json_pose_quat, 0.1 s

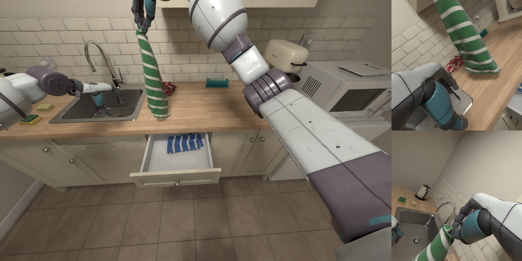R 905 147 1368, 27 36 -90, 54 72 45, 0, tips 23 53 153, 30 74 154, 6 65 156. L 794 362 1057, 16 -6 -98, -90 41 -17, 72, tips 22 -12 154, 30 -104 155, 6 -104 155. Base. Head -5 45. Camera 196 -7 1447, 70 -6 -71, -9 -100 0
{"right": {"position": [0.905, 0.147, 1.368], "rotation": [0.071, 0.307, 0.924, 0.218], "gripper": 0.000, "thumb": [0.023, 0.053, 0.153], "index": [0.030, 0.074, 0.154], "middle": [0.006, 0.065, 0.156]}, "left": {"position": [0.794, 0.362, 1.057], "rotation": [0.051, -0.538, 0.838, -0.070], "gripper": 0.072, "thumb": [0.022, -0.012, 0.154], "index": [0.030, -0.104, 0.155], "middle": [0.006, -0.104, 0.155]}, "base": [0.000, 0.000, 0.000], "head": [-0.086, 0.785]}

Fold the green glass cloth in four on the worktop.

{"right": {"position": [0.919, 0.161, 1.367], "rotation": [0.060, 0.266, 0.939, 0.212], "thumb": [0.023, 0.067, 0.148], "index": [0.029, 0.067, 0.152], "middle": [0.007, 0.057, 0.152]}, "left": {"gripper": 0.071, "index": [0.030, -0.105, 0.155]}}
